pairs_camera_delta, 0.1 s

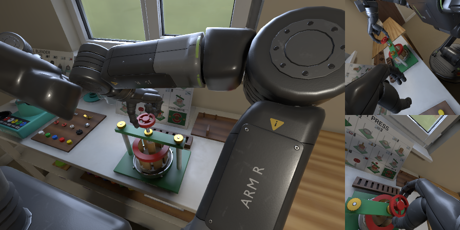R -81 8 484, 3 77 64, 65 -50 57, 54, tips 15 10 124, 24 78 126, 6 79 125, -10 40 58, -22 40 53. L -404 -35 581, 2 78 63, -94 -21 29, 40, tips 15 -19 125, 24 -74 126, 6 -74 125, -10 -40 66, -22 -39 59. Base. Camera 1288, -4 -77 -64

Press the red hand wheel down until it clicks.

R: position x=+0 y=-6 z=-5 rotation rx=-0.2 ry=-0.1 rz=+0.0 grip=+3 thumb thumb_x=+0 thumb_y=-2 thumb_z=+0 index index_x=+0 index_y=+2 index_z=+0 middle middle_x=+0 middle_y=+2 middle_z=+0 ring ring_x=+0 ring_y=+0 ring_z=+0 little little_x=+0 little_y=+0 little_z=+0 | L: position x=+0 y=+0 z=+0 grip=+1 thumb thumb_x=+0 thumb_y=+0 thumb_z=+0 index index_x=+0 index_y=-1 index_z=+0 middle middle_x=+1 middle_y=-1 middle_z=+0 ring ring_x=-1 ring_y=+0 ring_z=-1 little little_x=+1 little_y=+0 little_z=+0
